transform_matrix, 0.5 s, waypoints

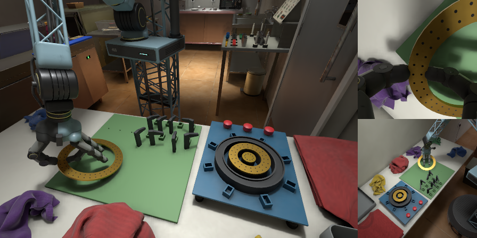R 745 207 78, 27 -18 -95, -78 53 -32, 20, tips 0 -23 157, 30 123 159, 0 20 159, -30 127 154. Camera 889 744 533, -70 -39 -60, -47 88 -3
matrix: -0.564 -0.781 0.269 0.745 -0.826 0.534 -0.181 0.207 -0.002 -0.324 -0.946 0.078; gripper: 0.020; thumb: 0.000 -0.023 0.157; index: 0.030 0.123 0.159; middle: 0.000 0.020 0.159; ring: -0.030 0.127 0.154

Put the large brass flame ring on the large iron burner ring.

matrix: -0.560 -0.499 0.661 0.687 -0.828 0.338 -0.447 0.247 0.000 -0.798 -0.603 0.168; gripper: 0.005; thumb: 0.000 -0.003 0.146; index: 0.030 0.126 0.156; middle: 0.000 -0.011 0.139
